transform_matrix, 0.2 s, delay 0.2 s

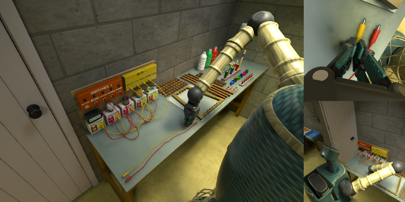R 515 -152 18, -1 1 -100, -99 -11 0, 5. Camera 100 458 762, 63 -46 -63, -59 -81 1
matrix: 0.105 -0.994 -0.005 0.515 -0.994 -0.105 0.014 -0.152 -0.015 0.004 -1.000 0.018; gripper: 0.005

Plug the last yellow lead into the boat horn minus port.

matrix: 0.231 -0.973 -0.008 0.537 -0.973 -0.231 0.015 -0.155 -0.016 0.004 -1.000 0.045; gripper: 0.000
